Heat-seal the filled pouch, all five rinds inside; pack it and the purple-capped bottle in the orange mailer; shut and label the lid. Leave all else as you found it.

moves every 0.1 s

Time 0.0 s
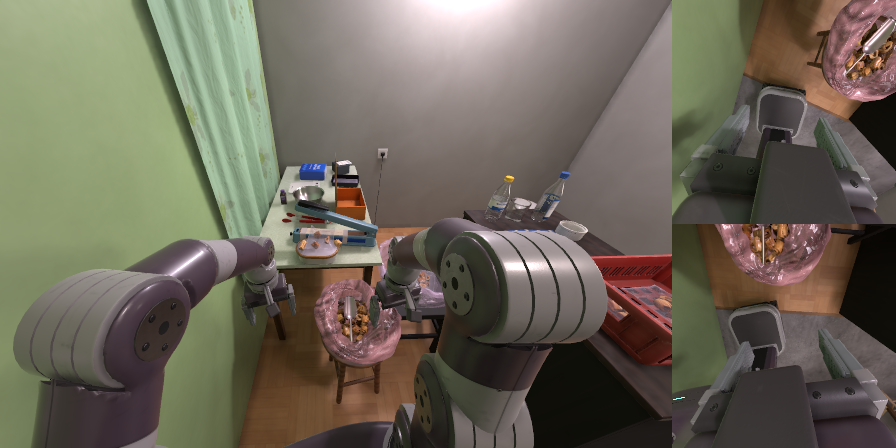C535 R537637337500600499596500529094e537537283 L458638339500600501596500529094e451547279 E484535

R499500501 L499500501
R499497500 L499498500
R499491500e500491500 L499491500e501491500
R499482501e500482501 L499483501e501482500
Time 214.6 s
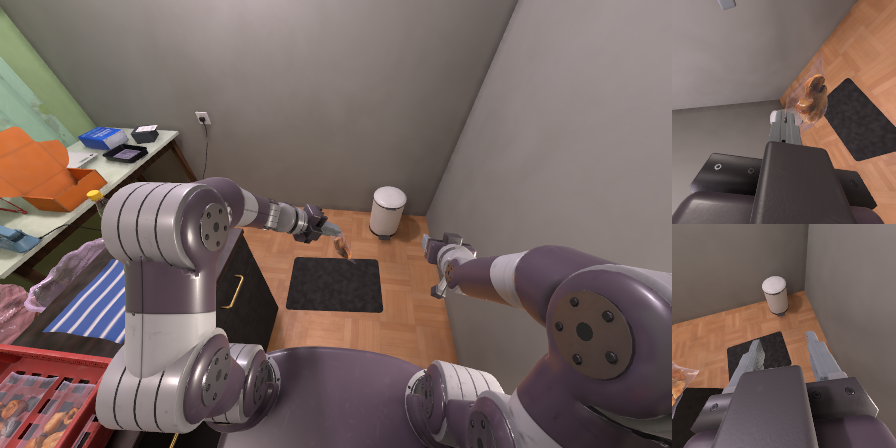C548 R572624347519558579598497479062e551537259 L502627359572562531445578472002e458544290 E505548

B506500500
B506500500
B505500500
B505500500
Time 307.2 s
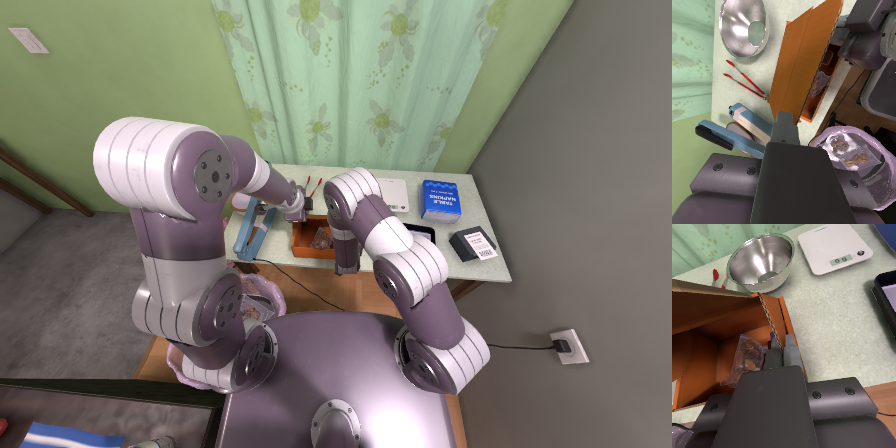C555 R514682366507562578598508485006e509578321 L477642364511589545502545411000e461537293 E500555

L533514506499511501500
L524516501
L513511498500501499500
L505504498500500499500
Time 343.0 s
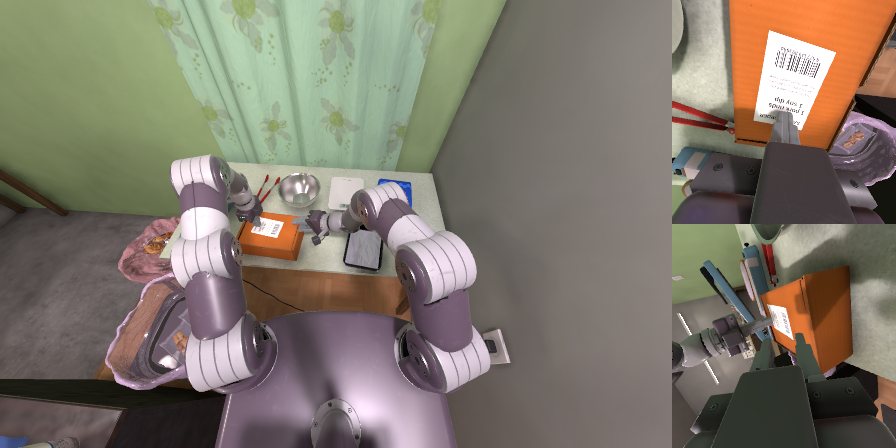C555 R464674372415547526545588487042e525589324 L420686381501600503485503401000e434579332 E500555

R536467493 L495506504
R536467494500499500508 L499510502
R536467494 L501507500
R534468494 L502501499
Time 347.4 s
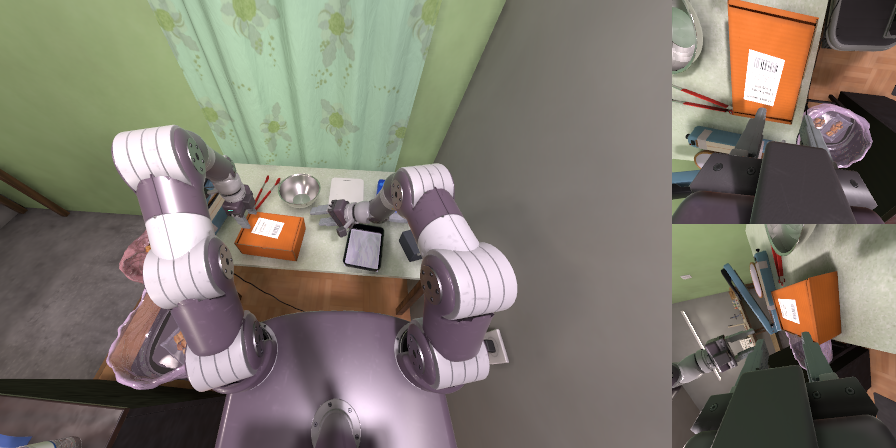C555 R483659369415547525545588487049e539573319 L425657366501600504485504401050e439553315 E500555

hold
hold
hold
hold
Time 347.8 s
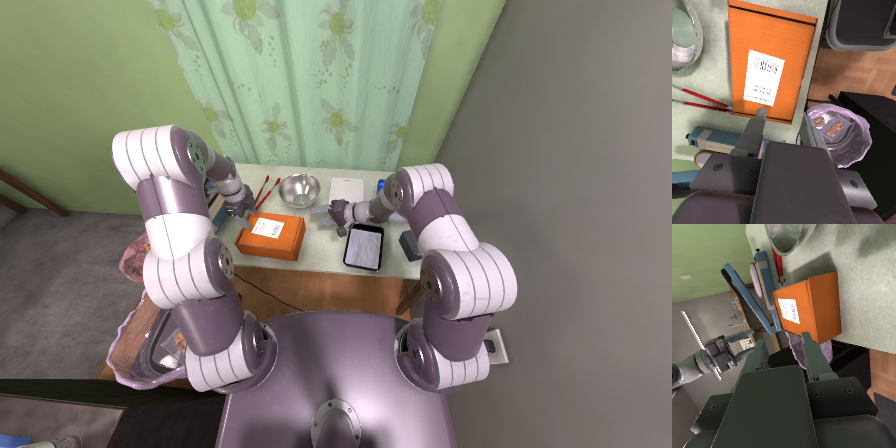C555 R483659369415547525545588487049e539573319 L425657366501600504485504401050e439553315 E500555

hold
hold
hold
hold
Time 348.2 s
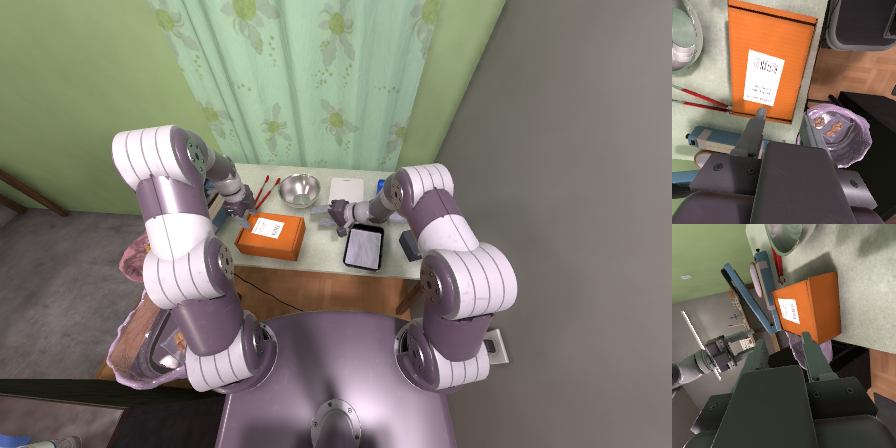C555 R483659369415547525545588487049e539573319 L425657366501600504485504401050e439553315 E500555

done
